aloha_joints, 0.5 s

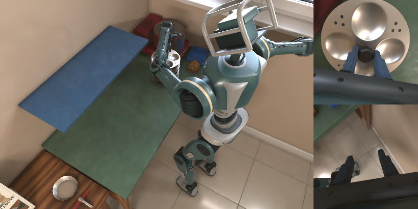R joints 99 125 -136 132 -132 47 29, 225 -443 98, 35 -4 -94, -13 -99 -1, 51. L joints 72 -15 -63 47 56 -100 106, 515 -102 212, -2 0 -100, -78 62 1, 31. Torso joints 470. Base. Camera -276 744 1242, 43 -41 -80, -70 -72 0
[1.255, -0.260, -1.099, 0.819, 0.981, -1.742, 1.855, 0.28, 1.731, 2.181, -2.376, 2.296, -2.302, 0.827, 0.506, 0.46, 0.470, 0.000, 0.000, 0.000]

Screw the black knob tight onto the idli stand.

[1.293, -0.245, -1.195, 0.819, 1.073, -1.699, 0.762, 0.24, 1.731, 2.180, -2.375, 2.295, -2.300, 0.827, 0.506, 0.46, 0.469, 0.000, 0.000, 0.000]
